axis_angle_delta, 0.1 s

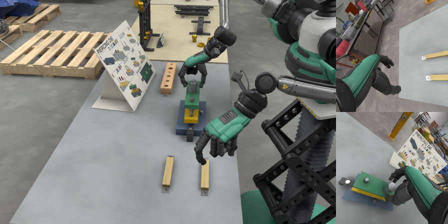R 454 -116 164, 0 -1 -100, 92 -38 1, 44, tips 15 17 124, 24 76 125, 6 76 125, -10 40 66, -21 39 60. L 500 396 214, 0 0 -100, -98 -20 0, 67, tips 15 -6 124, 24 -88 126, 7 -87 126, -10 -41 66, -21 -39 60. Base. Camera 732 1115 782, -13 -85 -51, -99 14 0

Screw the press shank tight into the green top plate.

right position: 0.1 0.0 -0.1; rotation: 0.02 0.01 1.00 25.2; gripper: 4.5; thumb: 0.0 0.0 0.0; index: 0.0 0.0 0.0; middle: 0.0 0.0 0.0; little: 0.0 0.1 -0.1
left position: 0.0 0.0 0.0; thumb: 0.0 0.1 0.0; index: 0.0 0.0 0.0; middle: 0.0 -0.1 0.0; ring: 0.0 0.0 0.0; little: 0.0 0.0 -0.1
base: 0.0 0.0 0.0
